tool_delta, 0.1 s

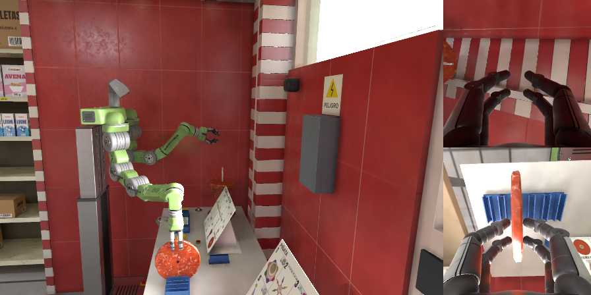R -195 673 1213, 3 100 1, -11 0 99, 20, tips 18 -18 146, 18 18 146, -18 17 146, -18 -18 146. L -37 274 1988, 81 26 52, 22 -97 14, 23, tips 19 19 146, 18 -20 147, -18 -20 147, -18 20 147. Base. Camera 864, 0 17 98, 100 -1 0

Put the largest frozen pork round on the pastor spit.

R500500503500500500497t500501500i500499500m500499500r500501500 L500500500500500500501t500500501i500500500m500499500r500500500 B500500500
